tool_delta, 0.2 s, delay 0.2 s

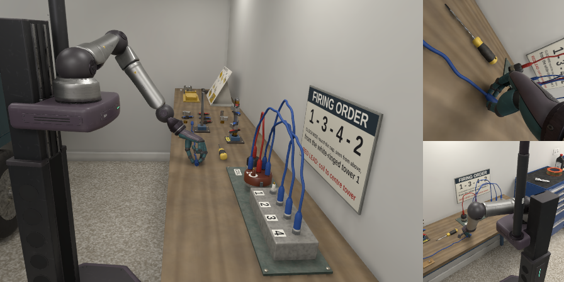R -40 511 1251, 13 95 -28, 99 -11 9, 15, tips 14 30 125, 24 60 126, 6 60 126, -10 41 66, -22 39 59. Base. Camera 1329, 1 32 95, 100 -5 0

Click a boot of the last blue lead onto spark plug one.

R500500501500500500485t504528489i498486494m499488493r500500498l501500497 B500500500
